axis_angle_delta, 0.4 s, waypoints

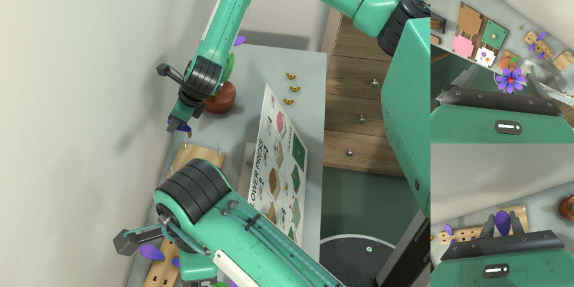R 614 -292 220, 37 -17 -91, -42 -91 0, 34. L 600 242 463, 0 0 -100, 0 -100 0, 110. Base. Camera 614 553 1143, -8 -63 -77, -99 13 0

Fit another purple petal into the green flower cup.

right position: -3.8 -14.1 5.3; rotation: -0.40 -0.46 0.80 1.4; gripper: 2.5
left position: 0.0 0.0 0.0
base: 0.0 0.0 0.0
